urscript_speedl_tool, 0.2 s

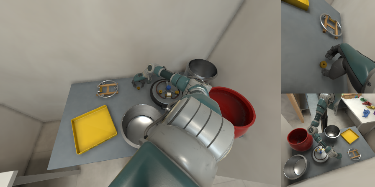R -18 689 537, 1 100 0, -99 1 14, 38, tips 15 20 124, 23 74 126, 6 73 125, -10 41 65, -22 39 59. Base. Head -48 56. Camera 732, 0 83 56, 100 0 0

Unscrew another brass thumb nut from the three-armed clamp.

speedl(in_tool([0.004, -0.047, -0.187, 0.00, 0.00, 0.39]), a=5)
rq_move(155)
set_thumb([0.000, 0.000, 0.000])
set_index([0.000, 0.000, 0.000])
set_middle([0.000, 0.000, 0.000])
set_ring([0.000, -0.002, 0.005])
set_little([0.000, 0.000, 0.000])
set_base([0.000, 0.000, 0.00])
set_head([0.00, 0.00])
